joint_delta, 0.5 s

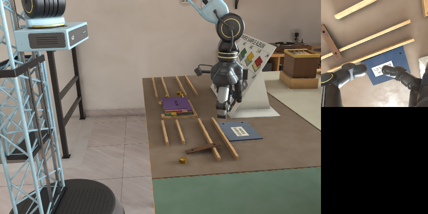R joints 46 61 26 83 -34 45 -76, 730 -380 76, -2 -1 -100, 36 93 -1, 31, tips 0 -28 158, 30 123 159, 0 26 161, -30 125 156. Torso joints 665. Camera 526 -1330 448, -1 94 -34, 100 -1 -3

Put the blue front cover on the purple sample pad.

R518598556321459594223500t500500500i500503497m500500500r500500500
